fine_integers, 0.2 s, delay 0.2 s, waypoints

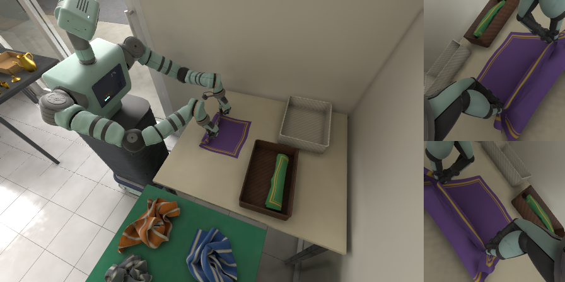R 582 57 51, -25 -4 -97, 96 14 -26, 0, tips 12 34 105, 18 39 105, 4 39 104. L 585 227 51, -26 4 -97, -96 14 26, 0, tips 11 -36 104, 18 -40 105, 3 -40 105. Base. Camera 880 -511 838, -28 54 -79, 92 38 -7
58222,5750,5112,-19409,-22360,2970,0,1248,3397,10495,1798,3927,10456,377,3899,10428,58464,22697,5081,19356,-22333,-2968,0,1125,-3554,10431,1811,-3981,10477,306,-4041,10549,0,0,0

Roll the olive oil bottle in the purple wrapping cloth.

59414,5767,4031,-19243,-22168,3243,0,1900,7324,7968,1360,1402,8870,486,2794,9714,59644,22726,4002,19178,-22144,-3289,88,1814,-7274,7955,1412,-1481,8878,463,-2705,9672,-27,6,6
